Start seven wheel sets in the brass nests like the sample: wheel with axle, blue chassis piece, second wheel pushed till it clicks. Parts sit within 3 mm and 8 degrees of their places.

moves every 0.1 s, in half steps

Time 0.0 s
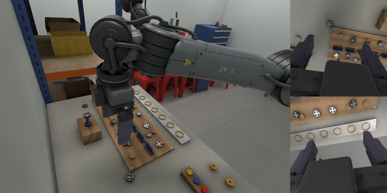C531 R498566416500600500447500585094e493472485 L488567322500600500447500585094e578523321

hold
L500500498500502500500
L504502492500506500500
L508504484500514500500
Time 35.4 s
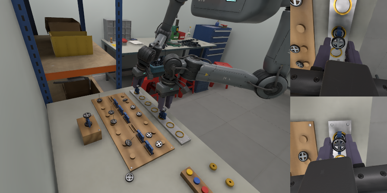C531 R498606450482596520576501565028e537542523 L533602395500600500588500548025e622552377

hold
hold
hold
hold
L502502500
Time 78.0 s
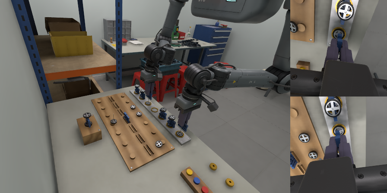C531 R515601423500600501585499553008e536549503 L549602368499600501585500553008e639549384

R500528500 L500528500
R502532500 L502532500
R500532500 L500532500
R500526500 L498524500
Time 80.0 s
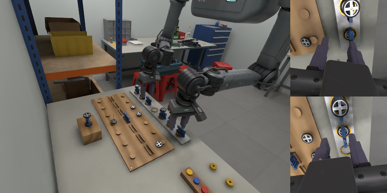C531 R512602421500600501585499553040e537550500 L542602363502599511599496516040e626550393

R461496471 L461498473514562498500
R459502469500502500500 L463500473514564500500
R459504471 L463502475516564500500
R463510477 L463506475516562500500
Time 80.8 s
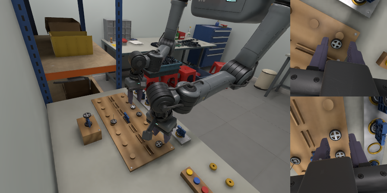C531 R497608410500600500585500552040e539551483 L527607353520595522572501430040e594549386

R490520494 L488524490508532500500
R496514496 L492520494504520500500
R496506498500500500500 L494512496502512500500
R498502498 L498506498
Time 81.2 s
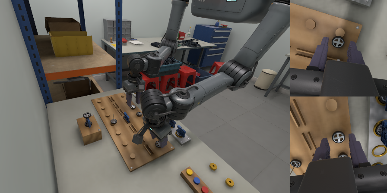C531 R496610409500600500585500552040e542552480 L525611351524594522561503421040e590548382

hold
R500500500
hold
R500502502 L500502500
R500508500 L500508500498496500500
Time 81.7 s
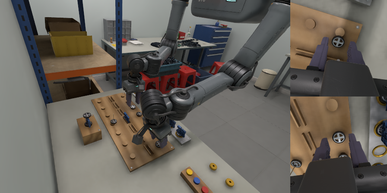C531 R496610409500600500585500552040e542552480 L525611351524595522561503421040e590548382

R502516500 L500514500498490498500
R502520500 L504520502498490496500
R500520498 L502520502498492498500
R500516500 L502516504
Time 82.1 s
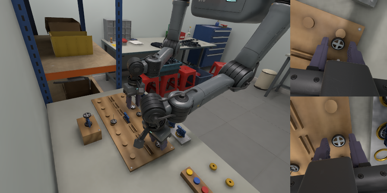C531 R496614409500600500585500552040e545552477 L526615351524595522566501425040e590549380

R500510500500500500460 L502510504500498500460
L500504502500500500500
R500502500
R500500500
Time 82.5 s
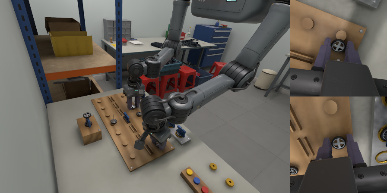C531 R496616409500600500585500552028e546552477 L526616352524595522567501426028e591549380

hold
hold
L500498500
R500494500 L500488500498494500500
R500484500 L502476502496488500500
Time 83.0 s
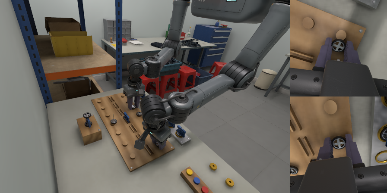C531 R496615409500600500585500552028e546552477 L526615352523595522568500427028e591549381

R502474502 L506466506494472500500
R504466504 L512462510490456500500
R510464506 L520468513488448500500e545508529
R514468508 L527476519488444500500e555508526
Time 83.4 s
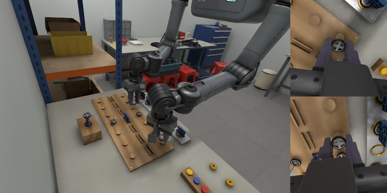C531 R497608410500600500585500552028e540551482 L528607354516596521587497450028e598550387

R520474513 L533484521486440500500
R527480517 L535490523484436500500
R535488521 L537494525486434500500
R541492523 L539496523486434500500
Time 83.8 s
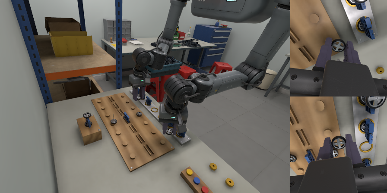C531 R503604414500600500585500552028e537551490 L536604359506599516600494498028e613551392

R541496525 L539496523484436498500
R539500525 L537496523486438498500
R535500521 L535496519488444500500
R529500517 L533498519490452500500
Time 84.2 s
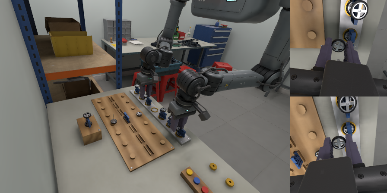C531 R512603419500600500585500552028e538550498 L544603364501600506590496544028e629550389

R522500513 L528498515492462500500
R518500509 L522498513492472500500
R510500508 L516498510494480500500
R506500504 L510498506498488500500
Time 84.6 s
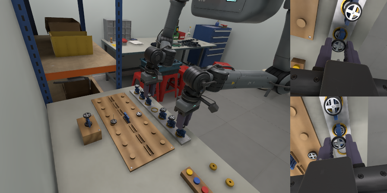C531 R516603422500600500585500552028e538550501 L549603367500600500577500564028e638549383

hold
hold
L500500500500500500500
hold
L500502500
